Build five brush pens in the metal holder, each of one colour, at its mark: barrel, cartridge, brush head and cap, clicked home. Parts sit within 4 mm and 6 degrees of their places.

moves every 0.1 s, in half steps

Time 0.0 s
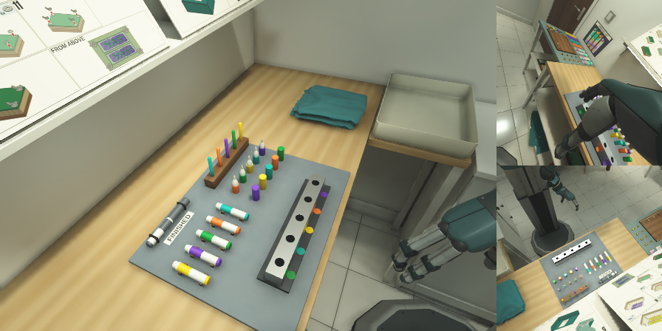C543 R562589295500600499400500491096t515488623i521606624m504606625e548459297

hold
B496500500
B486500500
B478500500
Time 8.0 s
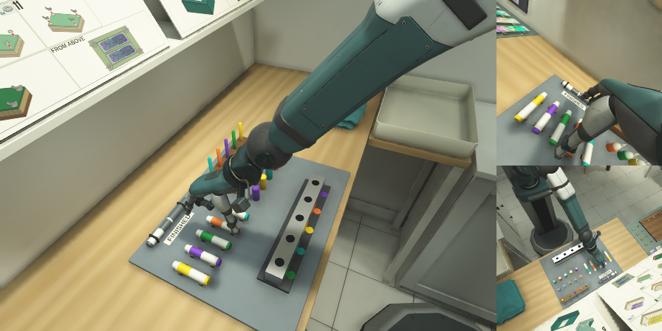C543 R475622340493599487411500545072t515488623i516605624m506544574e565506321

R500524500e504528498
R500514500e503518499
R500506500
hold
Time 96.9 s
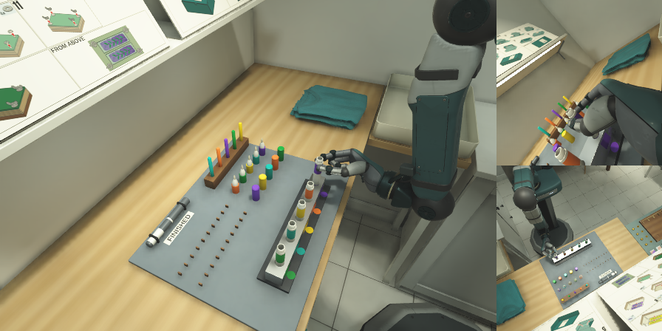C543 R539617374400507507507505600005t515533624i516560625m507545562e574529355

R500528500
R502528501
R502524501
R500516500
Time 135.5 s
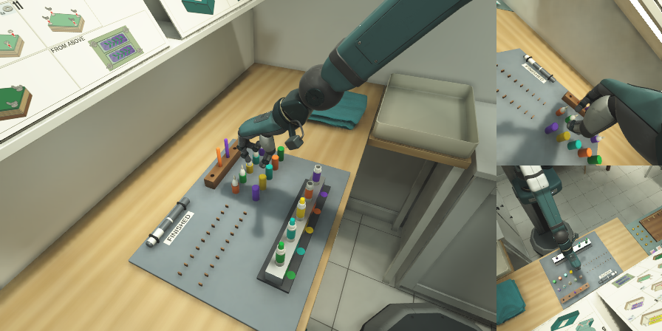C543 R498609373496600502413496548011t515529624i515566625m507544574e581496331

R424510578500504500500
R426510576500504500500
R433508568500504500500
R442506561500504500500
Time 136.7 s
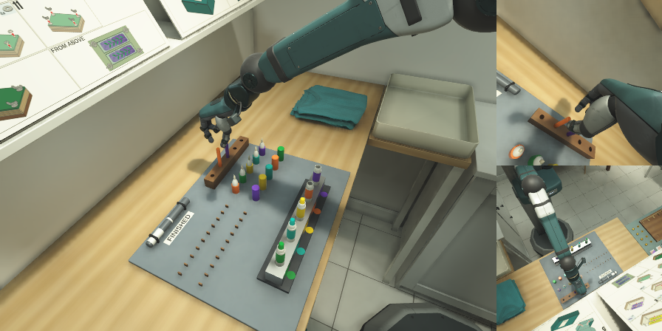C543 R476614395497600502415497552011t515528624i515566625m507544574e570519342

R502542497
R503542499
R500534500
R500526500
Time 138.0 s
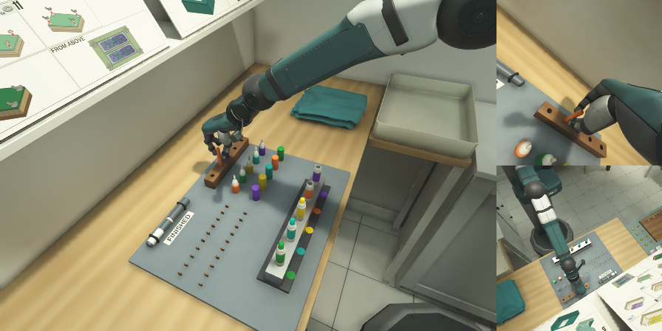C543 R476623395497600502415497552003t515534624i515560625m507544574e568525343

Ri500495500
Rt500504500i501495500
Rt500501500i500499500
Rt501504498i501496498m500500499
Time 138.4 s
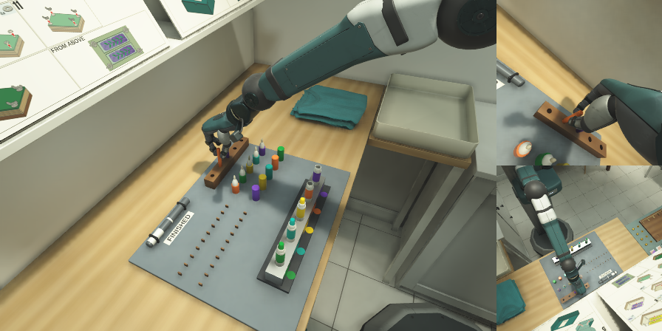C543 R476623395497600502415497552000t515536625i516558626m507544574e568525343

Rt501508497i501492497m500500497
R500488500
R499464502m500500497
R504440498m500500497
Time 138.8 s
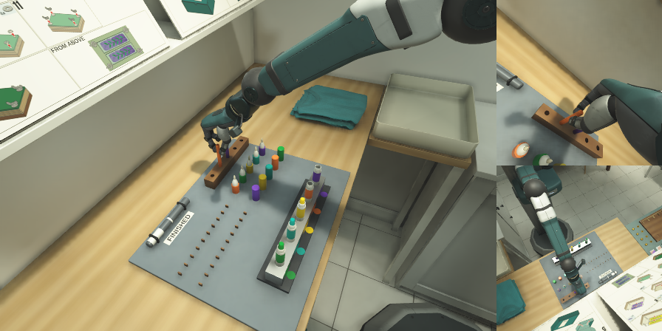C543 R476618395497600502415497552000t515537624i516557625m507544571e568523343

R514424493m500500497
R535428479m500500497
R559442464
R577456454500500500500t501508498m500500497
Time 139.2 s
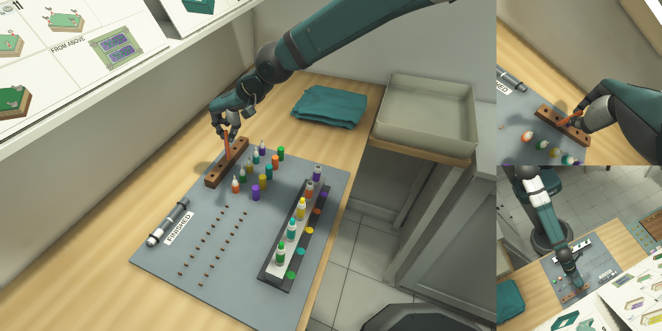C543 R485605390497600502415496552000t515537624i516557625m507544567e575508339

R584464449
R587470449
R588470447m500500497
R587470446
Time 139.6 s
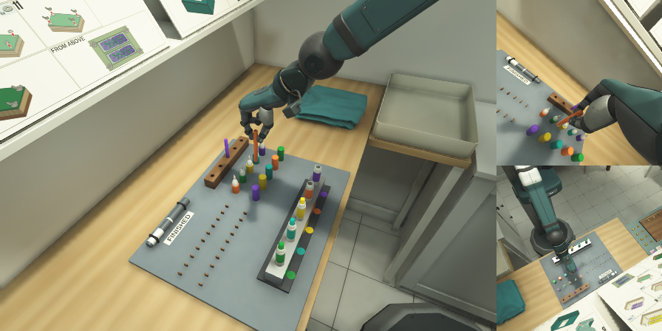C543 R503598379496600503415496552000t515537624i516557625m507544564e587491332

R586470448
R586470448
R587470449
R583474451
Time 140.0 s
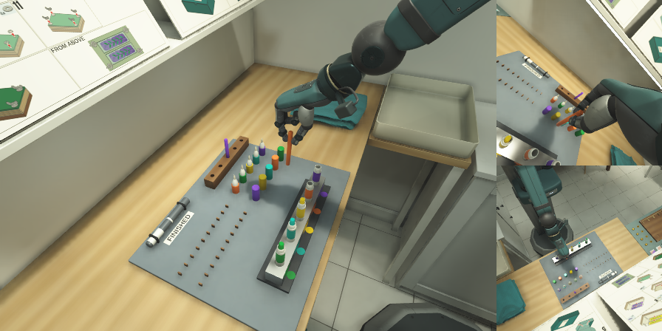C543 R521591368496600503415495552000t515537624i516557625m507544563e601479323

R573482456
R551498468
R526516486
R508520495
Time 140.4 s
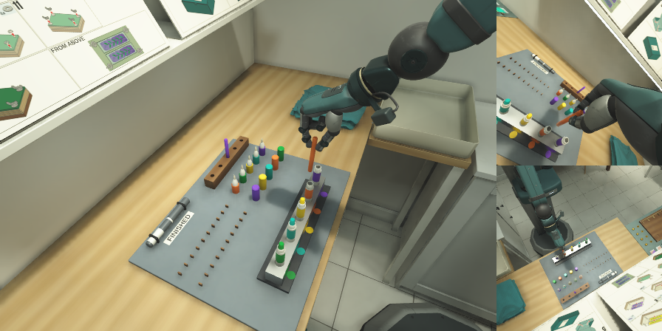C543 R530592363497600502415496552000t515537624i516557625m507544563e609475318

R500512500498500499500
hold
hold
hold
hold
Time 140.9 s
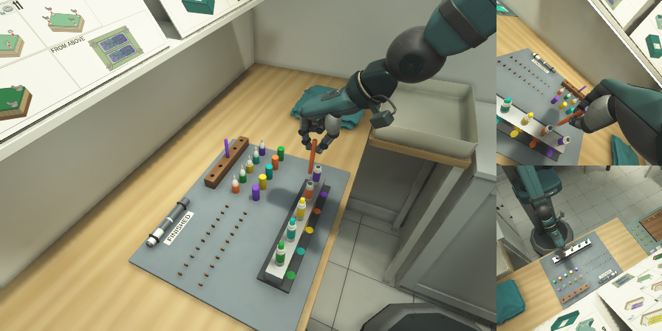C543 R530593363497600502415497552000t515537624i516557625m507544563e608475319

R503514495
R505526489497500501500
R504528490
R500520496
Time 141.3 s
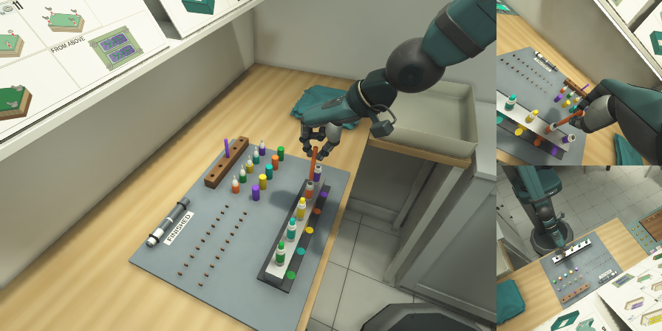C543 R531597361497600501415497553000t515537624i516557625m507544563e606476320

R501516498
R501512498
R500510500
R500508500
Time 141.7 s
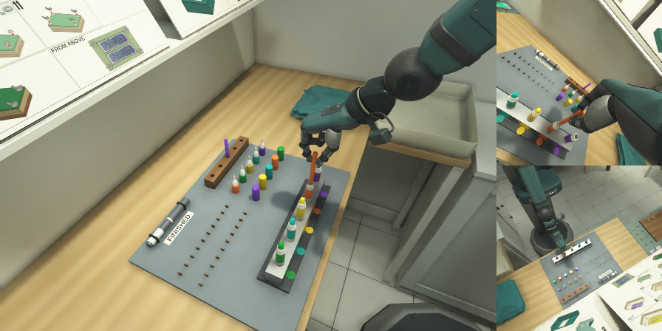C543 R531600361497600501415497553000t515537624i516557625m507544563e604477321

R500506500
hold
R500504500500500500500
hold
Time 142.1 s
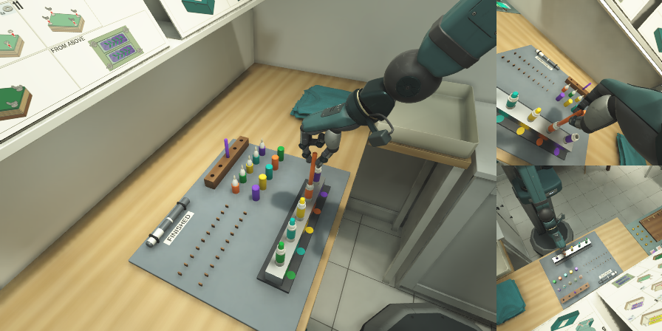C543 R531600361497600501415497553000t515537624i516557625m507544563e603477321

hold
R502502501t501505498i501494498m500501500
Rt500502499i500498499m500501500
R500500500t500499500i500501500m500499500
R500496500t500497500i500503500m500499500
R500482500t500496500i499504500
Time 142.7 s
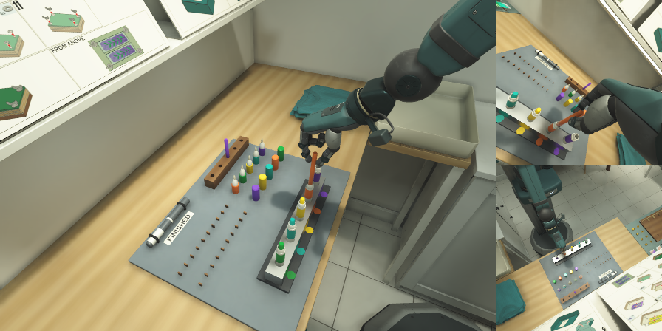C543 R531599361497600501415497553002t515535624i516559625m507544563e604477321

R500466500
R500458500m500500502
R500462500t500498500i500501500m500500504
R499476502501498498500
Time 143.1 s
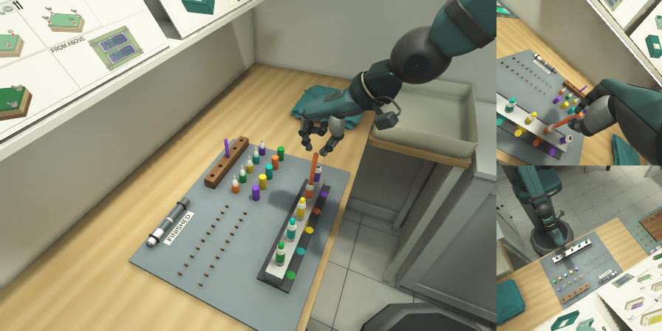C543 R531592361497600501415497553006t515532624i515562625m507544566e609475318

Rm499499507
R500500500500500500500
Rm499501504
Rt500504500i500495500m500501504
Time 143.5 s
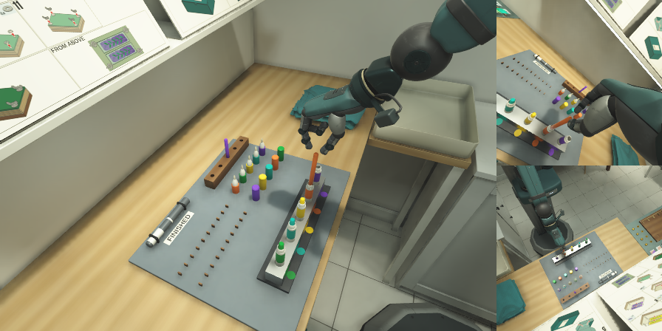C543 R531591361497600501415497552007t515531624i515562625m506544571e609474318

hold
Ri500495500
Rt500503500i501495500
Rt500503500i501495500
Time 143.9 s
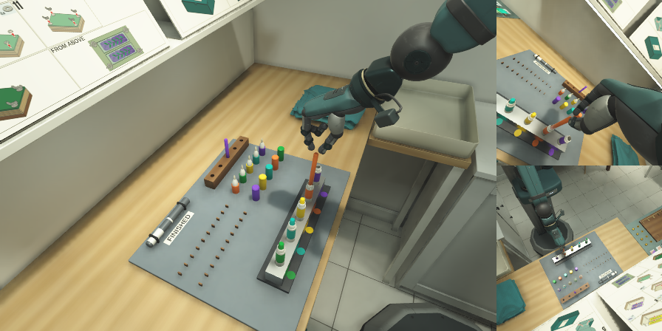C543 R531591361497600501415497552000t515536624i516556626m506544574e609474318

Ri501495500
Rt500503501i500495500
Rt500503501
Rt500504500
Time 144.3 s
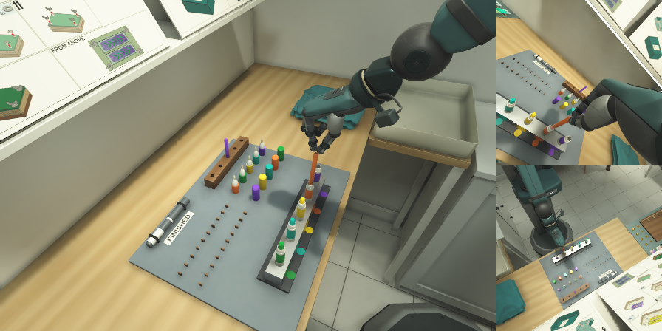C543 R531591361497600501415497552000t515538625i517551625m506544574e609474318

R500506500t500502499i500498499
R502512501t500505498i500497499m500500499
R502516501t500505499m500500498
R500516500i500499500
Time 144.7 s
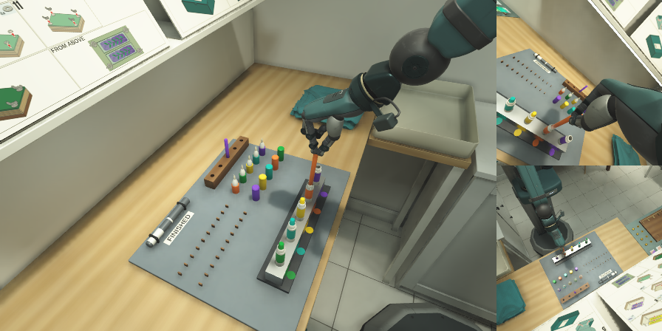C543 R531593361497600502415497552000t515538625i517549625m506544573e608475318

R501522498t501510497i501492497m500500497
R501530498m500500497
R501540498m500500497
R503550499m500500497
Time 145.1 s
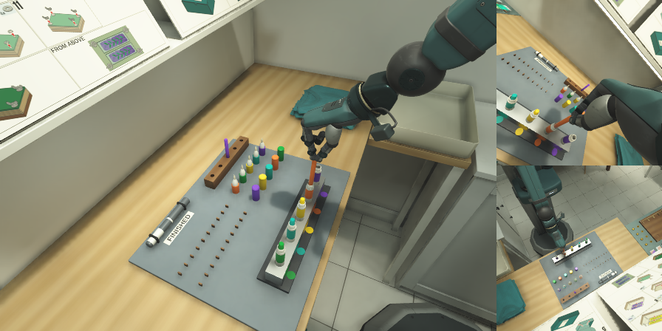C543 R531598361497600502415496552000t515539625i517550625m506544570e605476320

R503558499m500500497
R502562501m500500497
R501564498
R501562498
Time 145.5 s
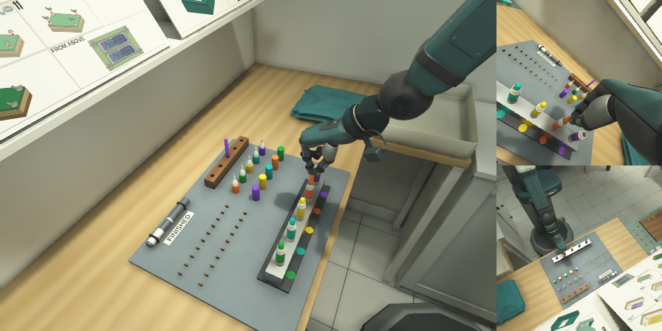C543 R531609361497600502415496552000t515539625i517550625m506544566e598481325

R503552499
R503540499
R503524499
hold
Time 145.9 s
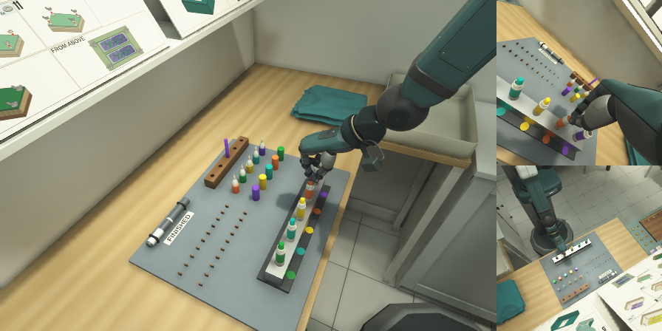C543 R531613361496600502415496552000t515539625i517549625m506544566e594484327

hold
hold
R499498502i501493497
R492478509t501504498i500498499m500500502
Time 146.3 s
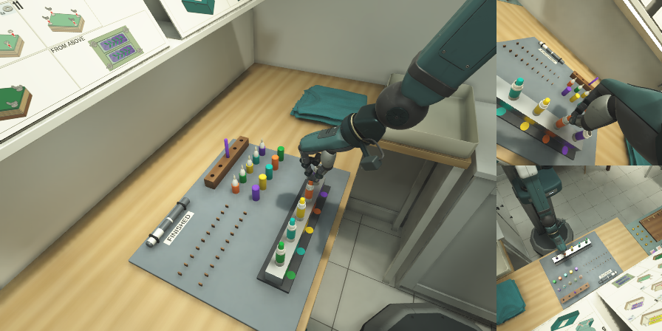C543 R530612361497600501415497552000t515539625i517549625m506544566e595483327

R466468531500502500500t501496500i499508501m500500505
R442470551t500489500i498515501m500500506
R426488564500504500500i498514500m500500506
R421502568i499510500m500500502
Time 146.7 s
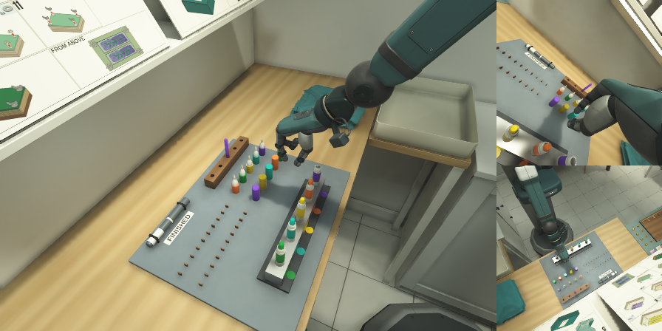C543 R518608372497600501416497554008t515530624i515563625m506544573e593486329

R423508569m500500502
R423508569502502501500
R422510571501504503500
R422510571
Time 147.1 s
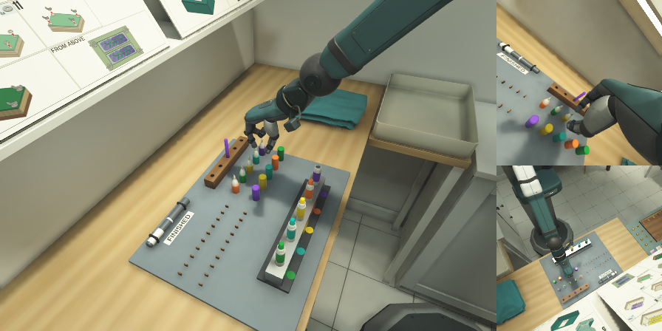C543 R501610386497600501417497556011t515528624i515565626m506544574e584496336

R422510571502502501500
R423508569502502501500
R430508562
R439506554
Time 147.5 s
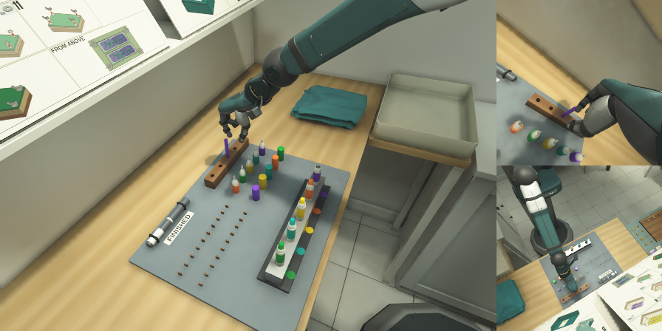C543 R486611400498600502418497557011t515528624i515565626m506544574e575511343

R455504540
R471502527501502503500
R485502512
R495500504
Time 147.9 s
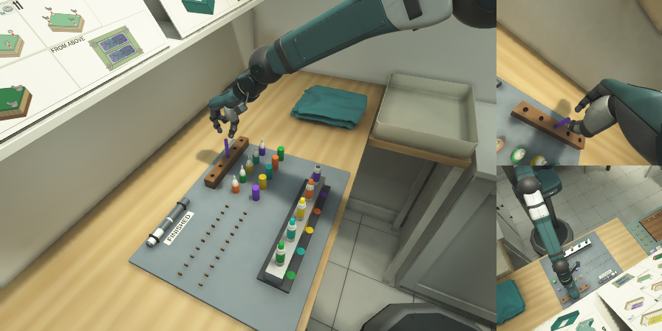C543 R480612405497600502418497557011t515528624i515565626m506544574e572519346

hold
hold
R502516501
R503530499501498498500
R501542498
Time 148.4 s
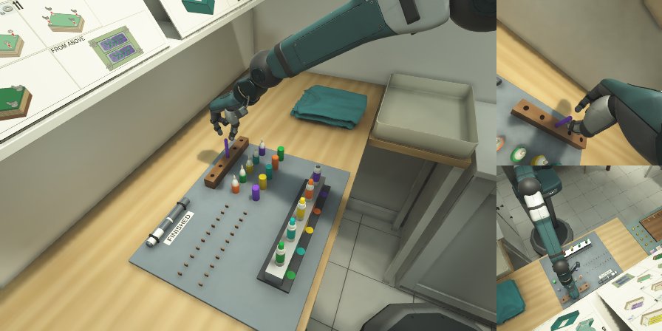C543 R481615405497600502418496557011t515528624i515565626m506544574e571521346

R500542500500500500500
R500536500
R500524500
R501514498
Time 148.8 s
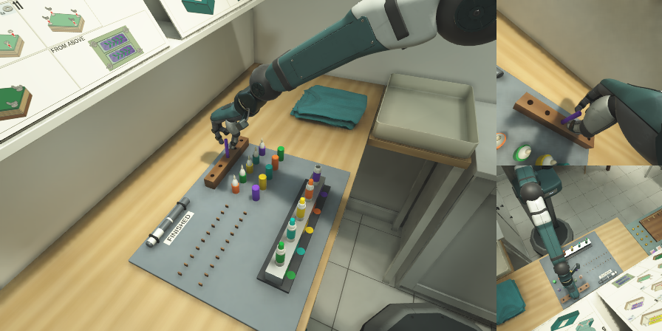C543 R480622405497600502418497557011t515528624i515565626m506544574e570525347

hold
hold
hold
Rt500505500i500494500
hold
